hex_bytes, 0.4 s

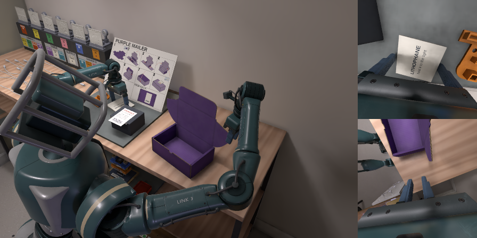R 201 642 719, -13 98 12, 70 0 71, 23. L -294 833 1198, 9 99 -9, -72 12 68, 110. Base. Camera 1726, 1 61 79, 100 -2 0

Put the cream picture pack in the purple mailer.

800800800800800800CA57FD7D88406BA7F97FE000800800800
